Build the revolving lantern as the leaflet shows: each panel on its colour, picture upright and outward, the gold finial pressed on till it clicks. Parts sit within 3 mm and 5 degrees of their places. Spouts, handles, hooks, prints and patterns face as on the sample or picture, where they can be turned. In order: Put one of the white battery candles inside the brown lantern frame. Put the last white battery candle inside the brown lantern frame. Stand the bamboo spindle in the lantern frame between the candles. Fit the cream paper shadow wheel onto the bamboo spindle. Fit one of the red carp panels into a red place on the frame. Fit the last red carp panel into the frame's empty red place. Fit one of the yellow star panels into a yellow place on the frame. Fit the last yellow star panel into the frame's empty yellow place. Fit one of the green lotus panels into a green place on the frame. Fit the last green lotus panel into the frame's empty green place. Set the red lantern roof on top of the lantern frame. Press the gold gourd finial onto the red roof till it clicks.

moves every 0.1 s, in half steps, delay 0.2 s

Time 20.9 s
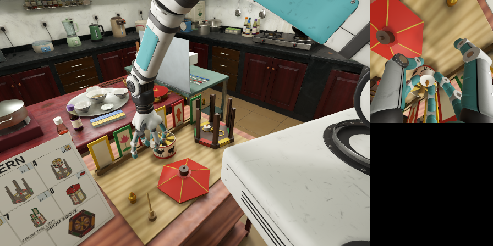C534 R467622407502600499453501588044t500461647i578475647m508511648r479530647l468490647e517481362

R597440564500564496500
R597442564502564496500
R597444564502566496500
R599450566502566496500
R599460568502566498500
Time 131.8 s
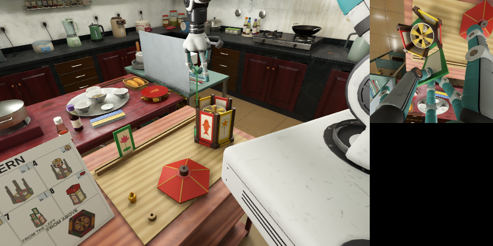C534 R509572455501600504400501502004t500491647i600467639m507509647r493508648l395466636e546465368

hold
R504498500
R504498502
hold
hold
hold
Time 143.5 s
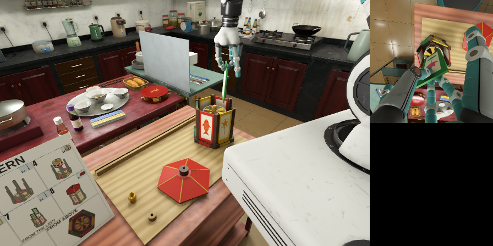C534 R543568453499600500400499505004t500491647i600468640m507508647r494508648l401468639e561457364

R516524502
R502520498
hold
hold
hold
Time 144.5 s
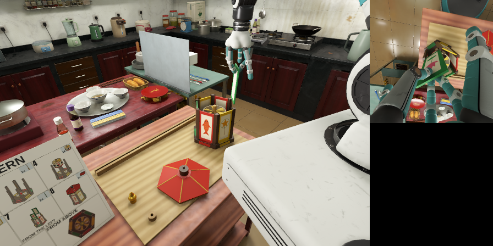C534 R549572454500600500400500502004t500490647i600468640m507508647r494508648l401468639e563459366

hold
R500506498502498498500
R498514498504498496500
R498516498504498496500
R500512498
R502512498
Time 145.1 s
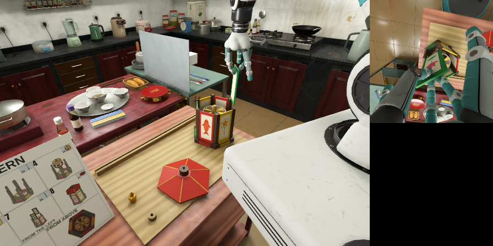C534 R549574454502600502400502501004t500490647i600468640m507508647r494508648l401468639e562460367

R504510498
R502510498
R502510498
hold
hold
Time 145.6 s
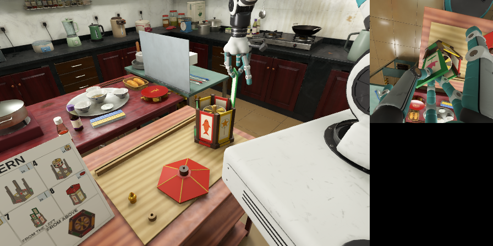C534 R549577454503600502400503501004t500490647i600468640m507508647r494508648l401468639e562461368

hold
R502510498
R502524498
R502532498
R502534498
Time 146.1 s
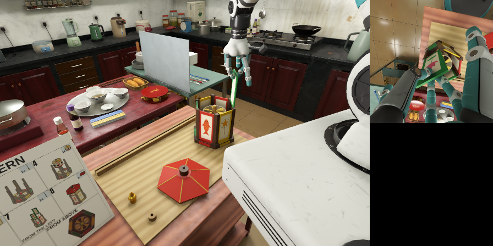C534 R549580454503600502400503501004t500490647i600468640m507508647r494508648l401468639e561462369

R502548498
R500562498
R500574498
R502578498
R502578498
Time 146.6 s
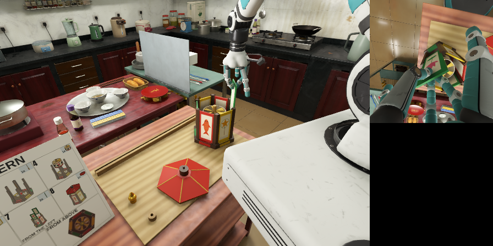C534 R549593454503600502400503501004t500490647i600468640m507508647r494508648l401468639e560468375

R502574498t500504498i500499500r505494496
R502558498
R502542500
R502526500
R502518498
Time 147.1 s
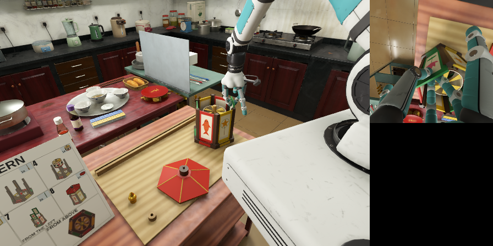C534 R549612454503600502400503501004t500490647i600468639m507508647r494507647l401468639e559478383

hold
R500502498
hold
hold
Rt500503499r503495498
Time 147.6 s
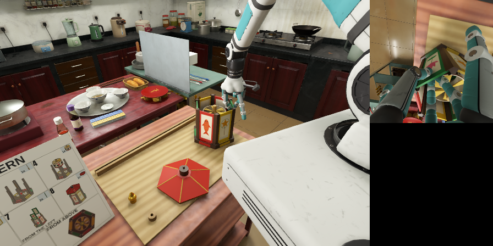C534 R548616455503600502400503501004t500490647i600467639m507508647r494507648l401468639e559480384

Rt500501499m499499499r501498499
Rt500499500m500501500r500501500
hold
R502498498t500499500m501501500r499501500
R502496498m501501500r499501500
Rt500497500m502503500r498503500
Rt500494499i504499497m503505499r496506499l496499497
Rt500493500i508497494m503506500r496507499l491497494
Ri510497492r497505499l489497492
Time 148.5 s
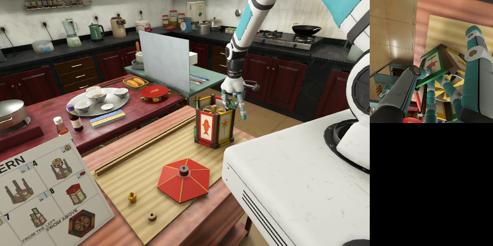C534 R549616454503600502400503501010t500487647i600467639m509510647r492510648l401468639e559479383

Rt500497500i509497493l491497493
R502490498i506498495r499502500l494498495
R502470498t500496500m502504500r497504500
R496450492500502500500t500492500i501500499m504506500r495506500
R488436480t500490500i501500499m506509500r494508500
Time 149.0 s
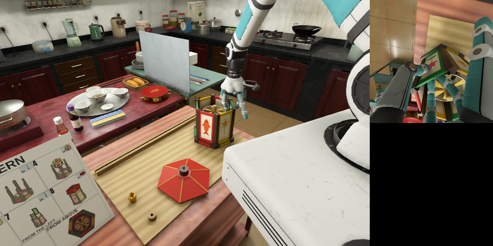C534 R549615454503600502400503501023t500481647i612463630m512515647r489515646l388464630e559478382

R469442459500506500500t500490500m506508500r494508500
R445460429498510500500i503499497
R426478406496512498500
R420488398496514498500
R420494398498514500500
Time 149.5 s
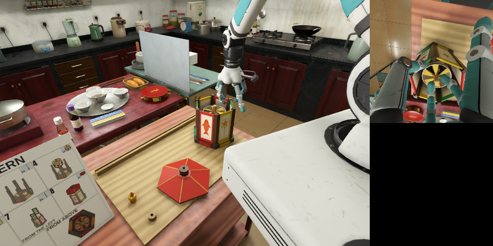C534 R540602443503600501400503506046t500468647i611464631m518525647r482525646l387463629e554465371

R422496398498514500500
R422500398496514500500
R422506400496514500500
R424520402496516500500
R428540405496516500500
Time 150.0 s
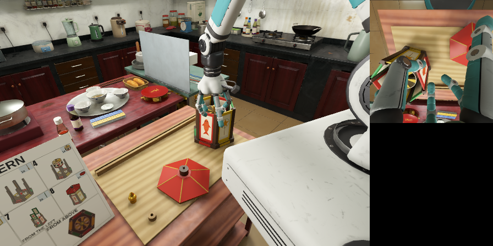C534 R518601415505600499402505519048t500468647i612464630m519525647r481526646l387463629e544458359

R434560413496516500500
R440578423496514500500
R449586433498514500500
R457584443498512500500
R469570457498508500500
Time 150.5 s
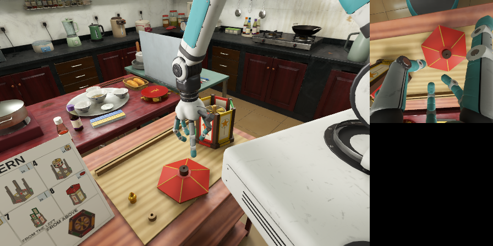C534 R499616392506600496406507533048t500468647i612464630m519526647r481526646l387463629e527467357

R486552476498504502500
R496532490500502502500
hold
hold
R502498500
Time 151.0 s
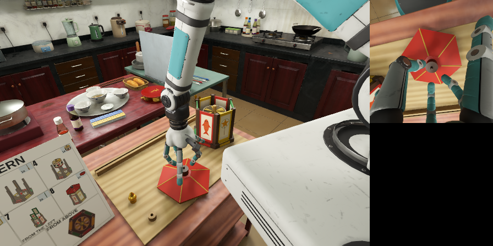C534 R493631384506600495408508539048t500468647i612464630m519526647r481526646l387463629e519475359

hold
R502504500
R502516498
R502528498
R502532500
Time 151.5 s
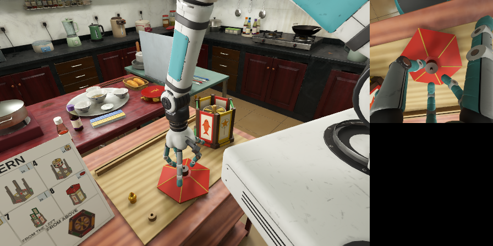C534 R493633384506600495408507539048t500468647i612464630m519526647r481526646l387463629e518477360

R502532500
R504528498
R504520498
hold
R502500500
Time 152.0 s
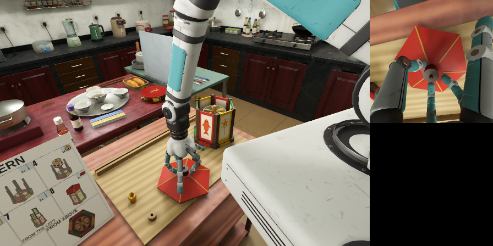C534 R493641384506600495408507539048t500468647i612464630m519526647r481526646l387463629e516483363

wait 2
R502500498t500504500i501500499m498497500r502498500
Rt500506500m497496500r503497500
R502500498m497496500r503497500
R502500500t500506500m497496500r503496500
R502502500t500506500m497496500r502496500
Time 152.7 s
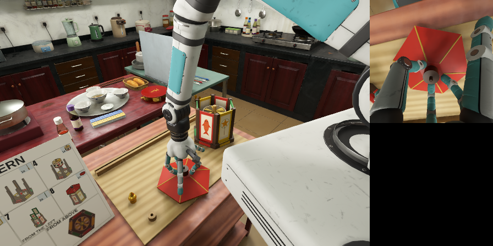C534 R493642384506600495408507539042t500472647i611464631m517523647r483524646l387463629e515484363

Rt500506500m497496500r502496500
Rt500501499m497495499r503496500
Rm499499499r501498500
Rt500511494i501499499m494492495r505493496l501500501
Rt500522489i498500501m489486491r510487492l504501503
Rt500529483i495501504m486481487r514482487l507502506
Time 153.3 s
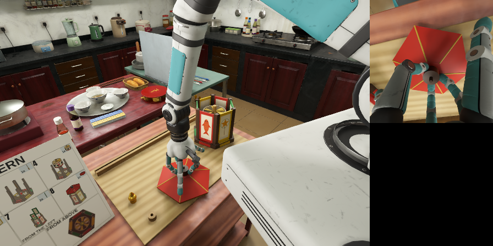C534 R492642384506600495408507539031t500476647i610464632m514519647r486519647l387463630e515484363

Rt500526484i493502506r513482487
Ri494502505m487480487r513481487l506502505
R504496500i494502505l506502505
Ri495502504l506502505
Ri496502503l506502504
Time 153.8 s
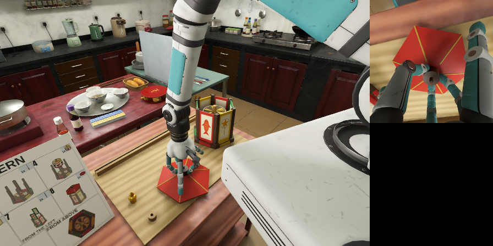C534 R493642384506600495408507539029t500479646i603466637m513519646r487519646l396466637e515484363

Rr512481487l503501502
hold
R502488498i499500500l503501502
R502468498
R506442506500506500500i498500501
R512416518500514500500i496501502
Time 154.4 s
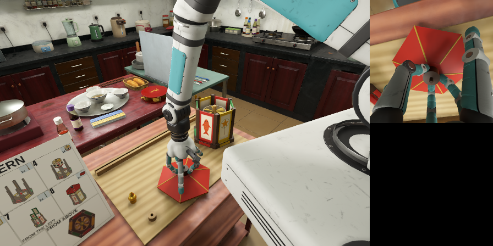C534 R493641384506600495408507539029t500479646i598468641m513519646r487519646l402468641e516482362

R519398530500520502500i495502503
R523386538500526502500
R525382545500530500500i496501502
R527384549500532498500
R533392559500534500500
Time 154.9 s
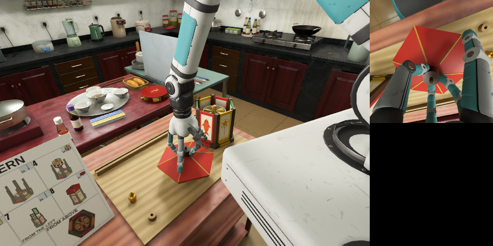C534 R497616391504600494416506554029t500479646i594470643m513519646r487519646l404469642e531464356

R539404571500534500500t500524485i498501501
R548424587500534500500
R554446599500536500500
R558466607500536500500
R558484611500532498500
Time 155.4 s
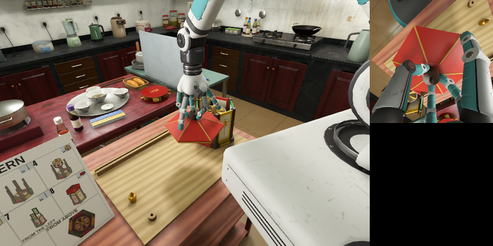C534 R507591411501600493437506578029t500479646i591470645m513519646r487519646l404469642e544456356

R560498613500530498500
R560502611502530500500
R558502605502528500500
R552500593500526500500
R539506569500520500500
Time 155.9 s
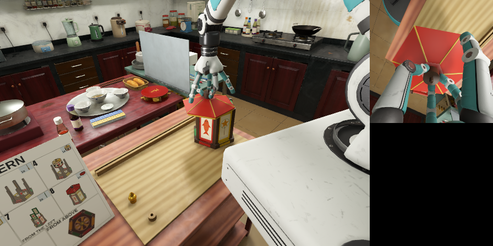C534 R522589441500600492463507593029t500479646i591471645m513519646r487519646l404469642e551466371

R525516539502512500500
R510516516
R504506504i499500500m488479486r512480486
hold
hold
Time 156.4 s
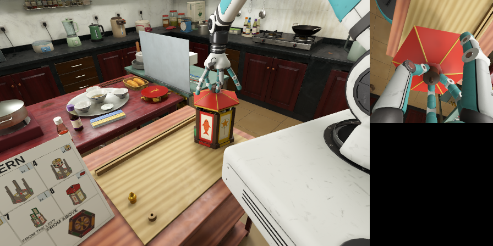C534 R529593455499600492475507597029t500479646i590471645m513519646r487519646l404469642e553473378

hold
R502506498
R502514498
R502518498
R502514498500502500500
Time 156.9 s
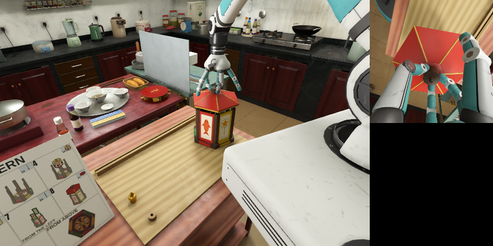C534 R529595455499600492475507597028t500479646i589471645m513518646r487519646l404469642e553474378

R502510498
R502508498
R502508498
R502506498
R502502500
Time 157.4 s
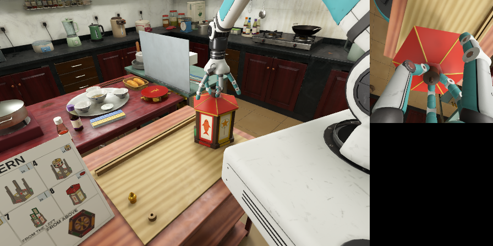C534 R529598455499600492476507597028t500479646i589471645m513518646r487519646l404469642e552476380

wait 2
R502500498t500519490m490484491r509484491
Rt500507497m497494497r503494497
Rt500499500m500501500r500501500
R502498498
Rm500501500r500501500
Rt500500499m501500499r499500499
R502496498t500498499m502502499r498502499
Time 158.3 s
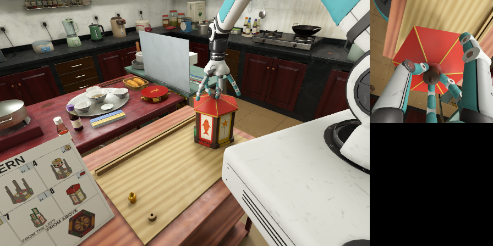C534 R529599455499600492476507597033t500477647i589471645m514520647r486521646l404469642e552476380

Rt500492500i508498496m504505500r495505500l494498496
Rt500489500i513496492m505507500r494507500l491497494
Rt500492501i513496492m504505501r496505501l488496491
Rt500497500i513496491l490497491
R502490498t500501500i513496490m500501500l491497492
R502470498t500507497i509497494m496496498r503496498l495499496
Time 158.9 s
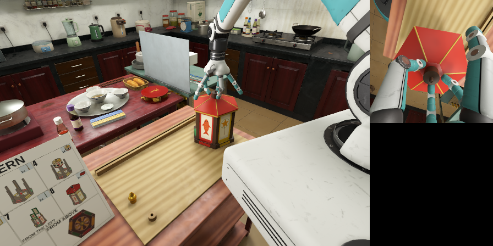C534 R529599455499600492476507597050t500467647i603467637m519526647r480527646l394465635e552476380

R496452490500498502500t500501500i506498495m499499500r501500500l496499496
R481446474500494502500r501499500
R461462451502486500500t500507498i499500501m496494498r504494498l501500501
R436494425502480500500t500499501i502499498m500500501r500500501l498499498
R420520408502476502500t500501500m500499500r500500501
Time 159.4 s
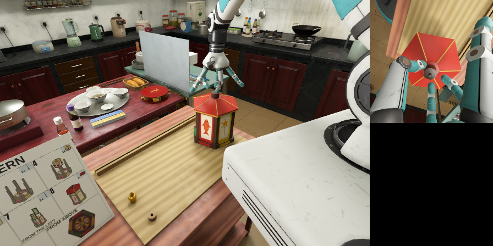C534 R525589449498600493471506595045t500470646i610464632m518524646r482525646l390464632e551469373

R416532404502474502500t500497502m502502502r499502502
R418538404502472502500
R420544406502474502500m500501500
R422548408502474502500
R424552408502474502500
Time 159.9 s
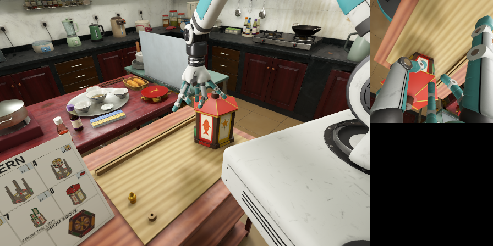C534 R502598424499600495449504586044t500470647i612464630m518524647r482525647l389464631e540464364

R424552408502474502500
R424552410502474502500
R422552410502474502500
R422552410502474502500
R424552410502474500500
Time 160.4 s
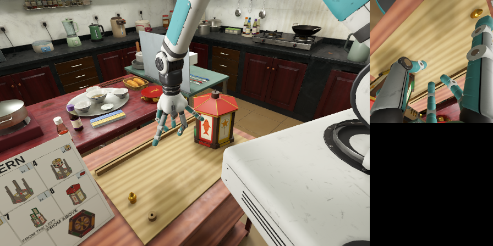C534 R480613400500600497429502571044t500470647i612464630m517524646r482525647l389464631e525469357

R424552410502474500500
R424552410500474502500
R422552410500474502500
R426550414502474502500
R434546421502478502500
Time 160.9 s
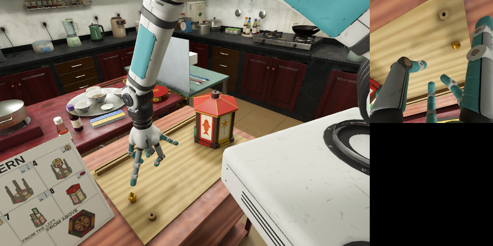C534 R459628375501600499414501551044t500470647i612464630m517524646r482525647l389464631e507479348

R449540439500482502500
R471534465500490502500
R490526484500496502500
R498512494
hold
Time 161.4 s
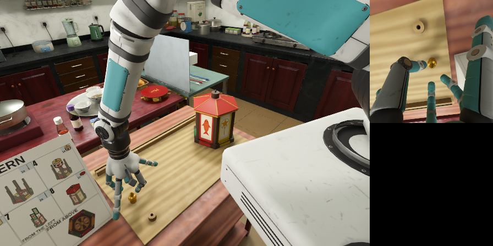C534 R447638362500600500408500539044t500470647i612464630m517524646r482525647l389464631e497489341

hold
hold
R504510500
R504524500
R504532500
R502534500
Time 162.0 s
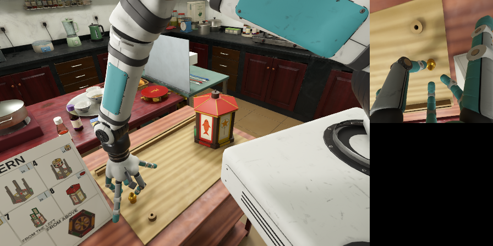C534 R447641362500600500408500539044t500470647i612464630m517524646r482525647l389464631e496492341

R502530500
R504524498
R504512498
hold
hold
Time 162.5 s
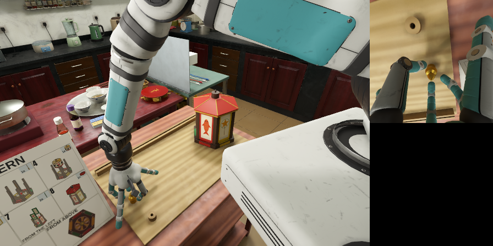C534 R447649362500600500408500539044t500470647i612464630m517524646r482525647l389464631e494498342

R502498500t500502500m500499500r502498500
R502500500t500505500m498496500r503495500
Rt500505500
R502500500t500505500m497496500r503495499
R502500500t500505500m497496500r504495499
R502500498t500505500m497496500r504495500
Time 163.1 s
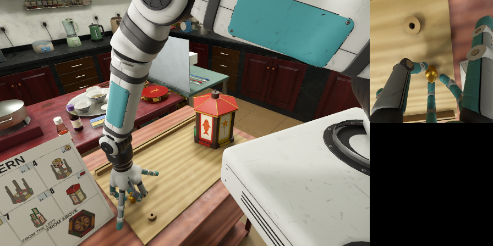C534 R447650362500600500408500539035t500476647i612464630m515521646r485520647l389464631e494498342

Rt500505500m497496500r503496500
Rt500505500m497496500r503496500
R502498500t500501500m497496500r500499500
Rt500506497i501500499m497496498r503495497
R502496500t500516491i498501501m492489493r509488492l501500501
R504480500t500525484i495502504m488483487r514482487l504501503
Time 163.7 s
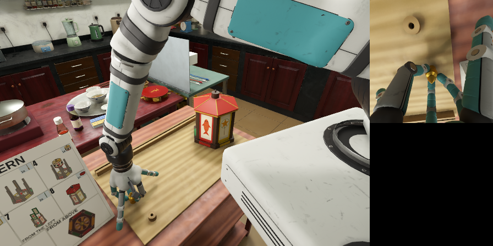C534 R447650362500600500408500539025t500480648i612464630m512516647r488516647l389464631e494498342

R508458504t500526482i493502506m487482485r514481485l507502506
R527442525500506500500i495502504m486482486r514480486l507503506
R549438551500514500500t500525484i497501502l506502505
R568438573500518500500t500524484i497501502l505502504
R578438582500520500500i496501503r513479485
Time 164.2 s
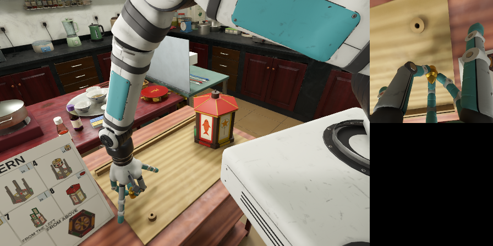C534 R450641366500600500409500542021t500483646i603467638m511515646r490515646l395466636e500489345

R580438586500522498500i495501503l502501502
R580438586500522498500
R578440586502520500500i499500500
R580440584502520500500i498501501l501500500
R580438584500522498500i497501502l501500501
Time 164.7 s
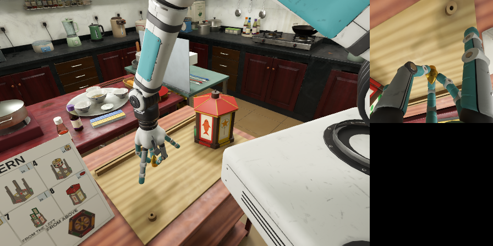C534 R471625389500600500419500559021t500483646i597468642m511515646r490515646l400468640e516475355

R578438586500522498500i496502502l502501501
R578438588500522500500l504501502
R580438586502522500500l502501501
R580438586502520498500i497501501l503501502
R580440584500520498500i496501501l504501502
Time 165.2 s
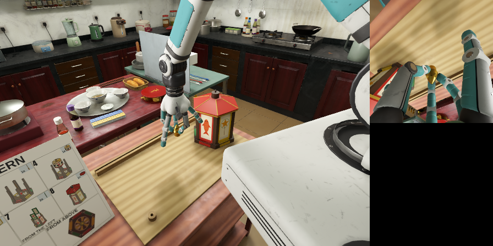C534 R492608412499600500433500574021t500483646i593470644m511515646r490515646l404469642e533466362

R580440586500522500500
R580442586500522500500t500524485l502500501
R580442586500522498500l502501501
R580444586502520498500
R574448578502518500500
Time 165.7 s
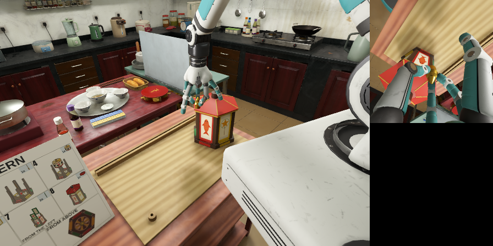C534 R513593436500600500449500586021t500483646i589471645m511515646r490515646l407470644e547463366

R563458567500516500500
R545482545500512500500
R525504525502508500500
R510506510
hold
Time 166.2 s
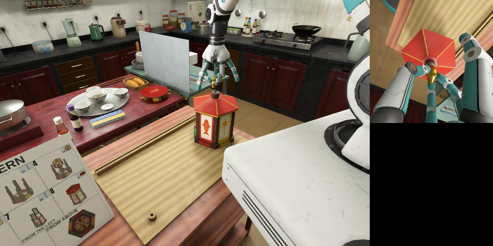C534 R529583454500600500462500592021t500483646i589471645m511515646r490515646l409471645e553466371

hold
hold
hold
R502500498
hold
R502500498
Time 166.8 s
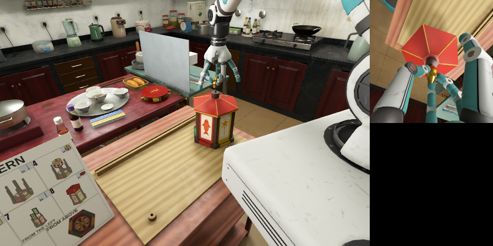C534 R529584455500600501463499593021t500483646i589471645m511515646r490515646l409471645e554466372

hold
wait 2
R502506498
R504516498
R504518498
R502514498
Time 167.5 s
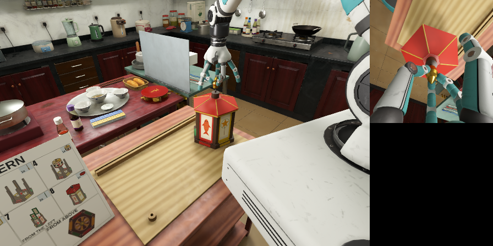C534 R529585455500600501462499593021t500483646i589471645m511515646r490515646l409471645e553467372

R502510498
R502510498
hold
hold
hold
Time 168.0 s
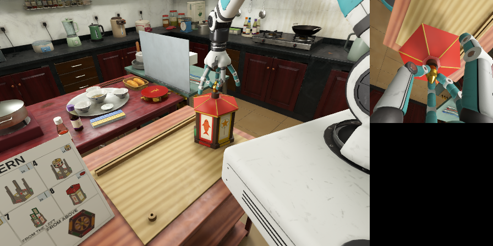C534 R529589455500600501462499593021t500483646i589471645m511515646r490515646l409471645e553468374

R502504498
R502512498
R502514498
R502520498
R502526498
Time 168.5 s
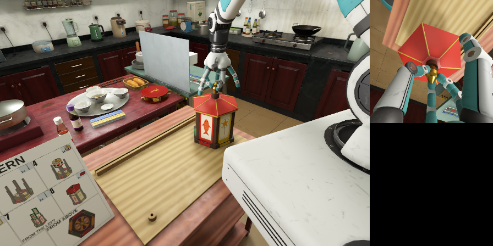C534 R529590455500600501463499593021t500483646i589471645m511515646r490515646l409471645e553469374

R502530498t500525484r514480486l501500500
R502530498
hold
R502526498l501500500
R502522498
R502516498
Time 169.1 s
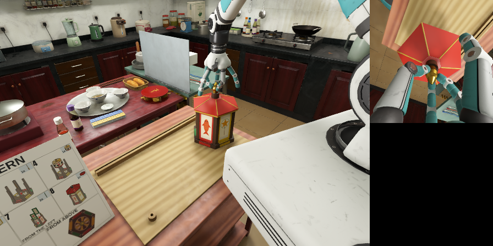C534 R529591455500600502463498593021t500483646i589471645m511515646r490515646l410471645e553469374

R502510498
R502504498
R502498498
R502496498
R502492498
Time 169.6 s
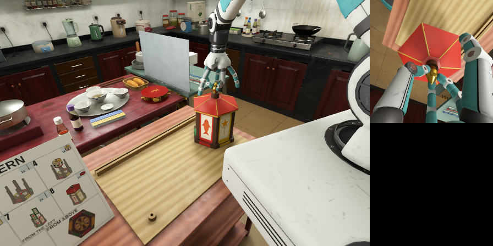C534 R529590455500600501463499593021t500483646i589471645m511515646r490515646l411471645e553469374

hold
hold
hold
hold
R502500498t500513493m493490494r507489494
